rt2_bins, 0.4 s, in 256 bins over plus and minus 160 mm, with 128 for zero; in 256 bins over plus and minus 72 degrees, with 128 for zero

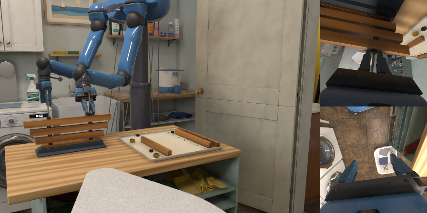R 562 -19 1002, 0 0 -100, 7 100 0, 94. L 545 468 1009, 15 65 -74, -97 23 0, 21. Base. Camera 1192 1666 1245, -66 -73 -16, -74 67 0

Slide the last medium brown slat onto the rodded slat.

0 128 128 128 128 128 128 0 127 123 129 128 128 128 180 128 128 128
